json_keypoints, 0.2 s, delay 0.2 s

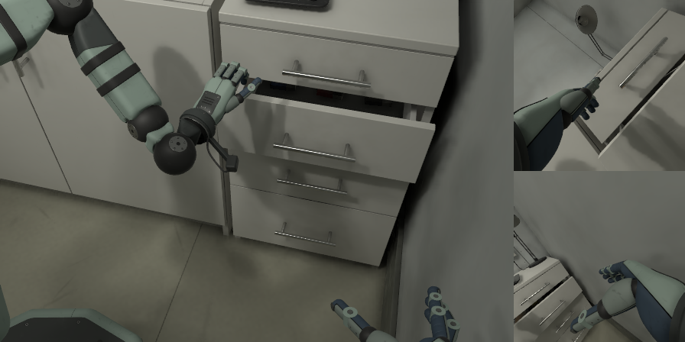R 479 -328 335, 34 88 -33, 92 -39 -7, 81, tips 13 -10 103, 18 89 104, 3 90 105, -11 90 102. L 598 195 166, 70 43 -57, -48 -31 -82, 0, tips 54 -80 67, 19 -68 88, 4 -71 93, -11 -66 89. Camera 249 -457 805, 33 56 -76, 86 -51 0
{"right": {"points": [437.4, -433.1, 374.4, 432.3, -308.2, 338.4, 524.8, -347.0, 331.1], "thumb": [12.5, -10.3, 103.3], "index": [17.8, 89.0, 104.3], "middle": [3.3, 89.6, 105.3], "ring": [-10.6, 89.9, 102.2]}, "left": {"points": [514.6, 143.4, 234.7, 593.5, 192.3, 158.0, 603.2, 198.4, 174.4], "thumb": [54.4, -80.5, 66.8], "index": [19.3, -67.6, 87.9], "middle": [4.0, -70.7, 93.3], "ring": [-11.2, -65.6, 88.8]}}

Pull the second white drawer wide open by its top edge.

{"right": {"points": [437.4, -432.9, 374.5, 432.4, -308.0, 338.4, 524.9, -346.8, 331.2]}, "left": {"points": [554.6, 184.3, 201.5, 633.5, 232.0, 124.1, 643.3, 238.2, 140.4], "index": [19.4, -67.9, 88.4], "middle": [4.0, -70.8, 93.3], "ring": [-11.3, -65.9, 88.8]}}
